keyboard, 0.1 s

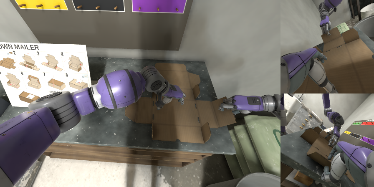R 385 525 276, -35 92 19, -92 -38 14, 12, tips 17 28 107, 17 66 108, 6 43 74, -10 40 66. L 142 513 305, 0 100 0, -96 0 -28, 96, tips 15 12 123, 21 -106 124, 4 -101 125, -12 -99 123. Base. Head -2 54. Camera 558, 0 81 58, 100 0 0

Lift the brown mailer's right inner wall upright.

-
